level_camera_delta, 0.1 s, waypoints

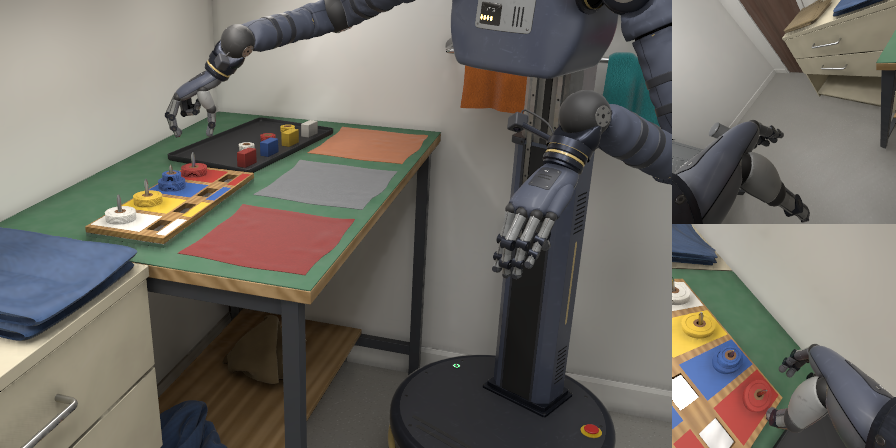R -317 473 1703, -1 100 -1, -100 -1 3, 54, tips 15 12 124, 24 81 126, 6 82 125, -10 40 66, -22 39 60. L 280 483 1062, 0 100 0, 71 0 70, 96, tips 15 12 123, 21 -106 124, 4 -106 125, -13 -107 122, -28 -104 102. Base. Camera 596, 0 38 93, 100 0 0

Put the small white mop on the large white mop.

R517504547501495500499t500500500i500499500m500500500r500500499l500500500 L500500500 B500500500
